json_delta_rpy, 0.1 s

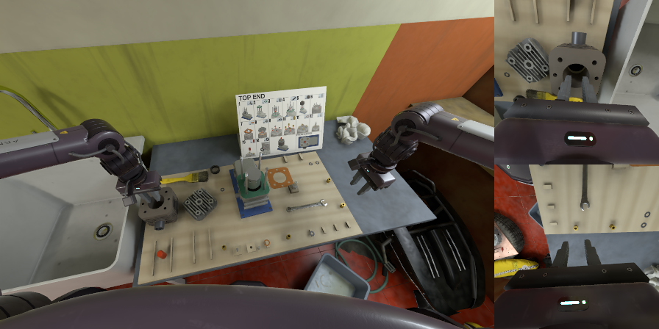R 481 -360 943, 0 0 -100, 95 31 0, 30. L 414 345 919, 0 0 -100, -25 97 0, 20. Base. Head 3 52. Camera 131 4 1497, 61 3 -79, 5 -100 0

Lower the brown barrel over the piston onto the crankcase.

{"left": {"position": {"x": -0.8, "y": -1.3, "z": -5.6}}}
